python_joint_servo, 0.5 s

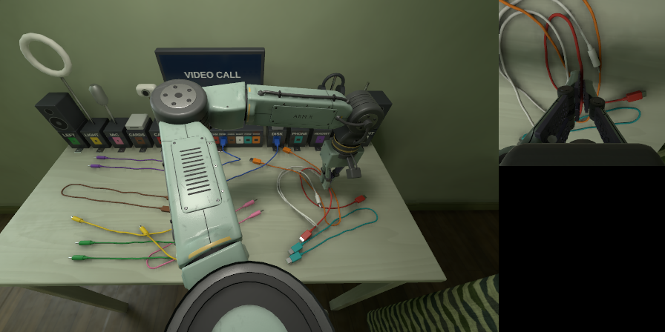R joints -26 101 92 114 -100 -84 -95, 612 -233 59, 0 0 -100, 13 -99 0, 3. Torso joints 608. Base. Head 0 50. Camera 234 0 574, 65 0 -76, 0 -100 0
arm.servo_j([-0.454, 1.769, 1.598, 1.987, -1.741, -1.468, -1.650])
arm.gripper.move(0.003)
torso.move(0.608)
base.move(0.000, 0.000, 0.000)
head.move(0.002, 0.868)

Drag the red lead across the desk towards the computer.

arm.servo_j([-0.546, 1.943, 1.313, 1.951, -2.016, -1.654, -1.600])
arm.gripper.move(0.000)
